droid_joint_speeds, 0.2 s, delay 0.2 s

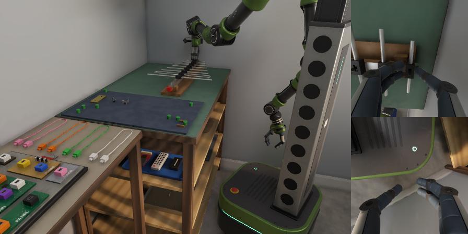R joints 0 -22 57 0 -68 0, 103 -221 415, 12 0 -99, 99 0 12, 30, tips 0 -24 146, 12 23 147, -12 23 147. L joints -29 45 54 25 -69 139, 661 -158 866, -1 1 -100, 37 -93 -1, 23, tips 0 20 145, 12 -19 147, -12 -20 147. Torso joints 566. Base. Camera -360 1245 1260, 59 -69 -42, -76 -65 0

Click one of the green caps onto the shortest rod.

[0.00, 0.00, 0.00, 0.00, 0.00, 0.00, 0.76, 0.000, 0.000, 0.000, 0.000, 0.000, 0.000, 0.000, 0.000, 0.000, 0.02, 0.01, 0.15, -0.02, -0.15, 0.06, 0.81, 0.000, 0.000, 0.000, 0.000, 0.000, 0.000, 0.000, 0.000, 0.000, 0.000, 0.000, 0.000, 0.00]
